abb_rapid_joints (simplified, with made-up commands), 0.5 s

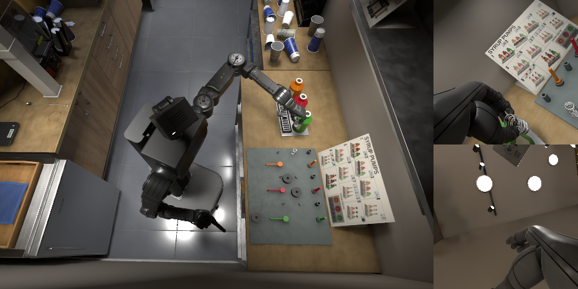R joints -20 14 -2 138 28 50 -29, 352 -244 372, 80 -18 57, -57 3 82, 81, tips 13 -10 103, 18 89 104, 3 90 105, -11 90 102, -24 88 86. L joints 84 88 -88 110 59 -47 42, 516 442 204, 17 3 -98, -98 -13 -18, 14, tips 13 -24 104, 20 -51 105, 5 -50 106, -9 -36 47, -18 -35 43. Torso joints 771. Base. Camera 396 -308 1275, -19 37 -91, 91 42 -1
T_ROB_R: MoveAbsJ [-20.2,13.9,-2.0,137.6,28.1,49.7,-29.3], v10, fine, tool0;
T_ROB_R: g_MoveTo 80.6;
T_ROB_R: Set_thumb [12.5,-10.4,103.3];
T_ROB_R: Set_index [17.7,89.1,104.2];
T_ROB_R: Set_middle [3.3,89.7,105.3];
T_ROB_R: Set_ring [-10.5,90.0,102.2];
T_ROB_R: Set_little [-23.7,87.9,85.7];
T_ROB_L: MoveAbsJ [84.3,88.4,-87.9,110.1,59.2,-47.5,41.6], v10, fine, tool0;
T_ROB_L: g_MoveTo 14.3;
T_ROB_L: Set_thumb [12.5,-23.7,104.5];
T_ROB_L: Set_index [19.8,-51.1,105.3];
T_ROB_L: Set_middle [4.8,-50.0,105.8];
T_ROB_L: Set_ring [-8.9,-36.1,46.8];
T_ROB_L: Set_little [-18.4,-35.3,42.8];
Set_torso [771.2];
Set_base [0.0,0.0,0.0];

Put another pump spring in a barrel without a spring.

T_ROB_R: MoveAbsJ [-20.2,13.8,-2.0,137.6,28.1,49.7,-29.4], v10, fine, tool0;
T_ROB_R: Set_thumb [12.5,-10.3,103.3];
T_ROB_R: Set_index [17.8,89.0,104.3];
T_ROB_R: Set_middle [3.3,89.6,105.3];
T_ROB_R: Set_ring [-10.6,89.9,102.2];
T_ROB_R: Set_little [-23.7,87.8,85.8];
T_ROB_L: MoveAbsJ [84.1,93.9,-83.8,91.9,79.0,-39.6,14.4], v300, fine, tool0;
T_ROB_L: g_MoveTo 0.3;
T_ROB_L: Set_thumb [13.1,-36.2,100.6];
T_ROB_L: Set_index [18.8,-45.7,103.7];
T_ROB_L: Set_middle [4.8,-44.4,103.5];
T_ROB_L: Set_ring [-8.6,-35.9,46.8];
T_ROB_L: Set_little [-17.8,-34.6,42.6];
